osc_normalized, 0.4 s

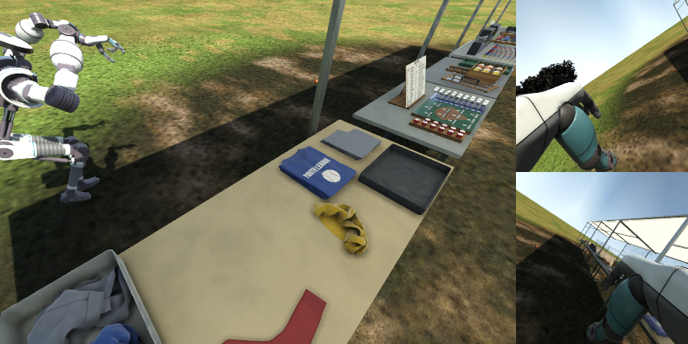R 635 -442 1208, 46 -21 -86, 78 -37 50, 50, tips 21 10 153, 21 106 155, 9 54 93. L 636 445 1207, 45 22 -87, -78 -37 -50, 50, tips 21 -10 153, 21 -106 154, 9 -54 93. Base. Camera 93 -2217 1615, 55 49 -68, 67 -74 1

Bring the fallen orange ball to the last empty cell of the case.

[0.000, 0.000, 0.000, 0.000, 0.000, 0.000, 0.16, 0.000, 0.000, 0.000, 0.000, 0.000, 0.000, 0.000, 0.000, 0.000, 0.000, 0.000, 0.000, 0.000, 0.000, 0.000, 0.16, 0.000, 0.000, 0.000, 0.000, 0.000, 0.000, 0.000, 0.000, 0.000, 0.723, 0.012, 0.005]
